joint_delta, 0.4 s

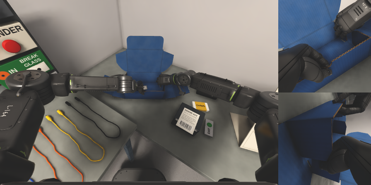R joints 71 45 -89 86 88 -25 -67, 626 -144 44, 64 -2 -77, 3 100 0, 0, tips 9 34 104, 18 44 105, 4 44 105, -11 44 102, -24 43 93. L joints 83 28 -103 103 42 -50 96, 531 -22 61, -3 -35 -94, -99 11 -1, 0, tips 15 -33 104, 18 -43 104, 4 -42 105, -10 -43 100, -23 -41 92. Torso joints 678. Base. Head 0 50. Camera 123 1 544, 65 0 -76, 0 -100 0

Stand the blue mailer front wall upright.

R488484504468550463476500t507525488i499489495m501493497r501497499l500498499 L492494496489496503500500t502469482i498516492m500509495r500500500l500500500 T499 B500500500
